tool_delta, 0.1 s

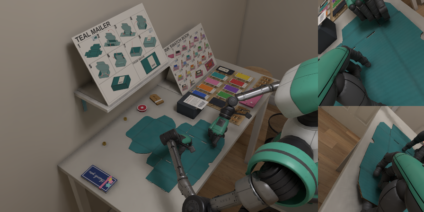R 277 1112 1021, -7 99 -11, -59 -13 -79, 27, tips 16 17 106, 16 76 107, 7 43 74, -10 40 66, -21 39 60. L 105 1096 948, 0 100 1, -59 1 -81, 55, tips 15 2 124, 15 -92 126, 6 -43 64, -9 -41 57, -21 -41 52. Base. Camera 1112, -1 64 76, 100 1 0

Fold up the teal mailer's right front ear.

R498512488499500500501t500500500i500499500m500500500r500500500l500500500 L500503518499501500485t500488501i500507501m500499499r499499499l500500500 B500500500
